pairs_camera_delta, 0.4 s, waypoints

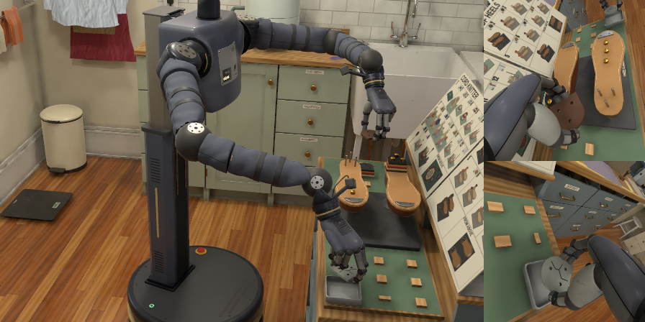R 247 259 1389, -3 90 44, 62 36 -70, 54, tips 15 11 124, 24 81 126, 7 80 125, -10 43 56, -22 42 51. L 395 -87 1782, -14 91 40, -38 -42 82, 53, tips 15 -13 124, 24 -80 125, 7 -80 125, -10 -43 56, -22 -42 51. Base. Camera 923, 3 -90 -44

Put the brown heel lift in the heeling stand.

R: position x=+0 y=+0 z=+0 grip=-14 thumb thumb_x=+1 thumb_y=+24 thumb_z=-4 index index_x=-1 index_y=-11 index_z=-1 middle middle_x=+0 middle_y=-14 middle_z=-4 ring ring_x=+0 ring_y=-1 ring_z=+0 little little_x=+1 little_y=-1 little_z=+1 | L: position x=-16 y=+15 z=-39 rotation rx=-0.7 ry=+24.4 rz=+12.1 grip=-15 thumb thumb_x=+1 thumb_y=-19 thumb_z=-3 index index_x=-1 index_y=+9 index_z=-1 middle middle_x=+0 middle_y=+10 middle_z=-2 ring ring_x=+0 ring_y=+1 ring_z=+1 little little_x=+1 little_y=+0 little_z=+0 | base forward=+0 left=+0 turn_left=+0.0
